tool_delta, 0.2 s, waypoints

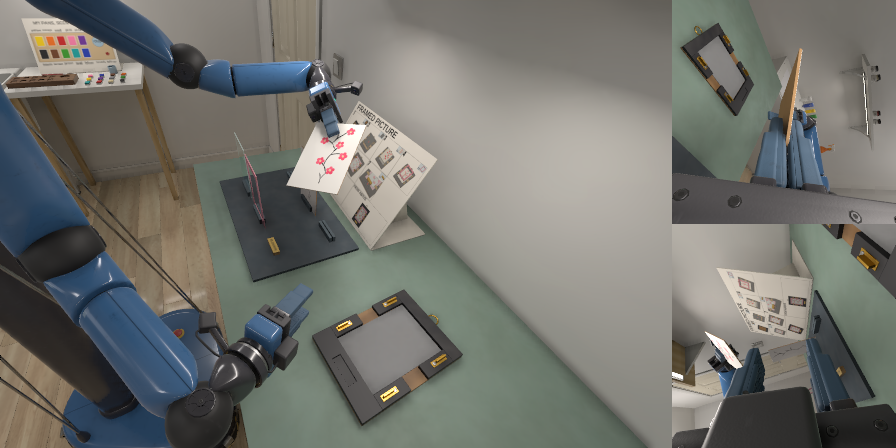R -37 467 324, 46 18 87, -13 98 -14, 44. L 12 304 674, 22 29 -93, -39 -85 -35, 6. Base. Camera 624, 4 65 76, 100 -5 0

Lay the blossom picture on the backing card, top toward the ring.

R474483520532491487500 L499499501500500500494 B500500500
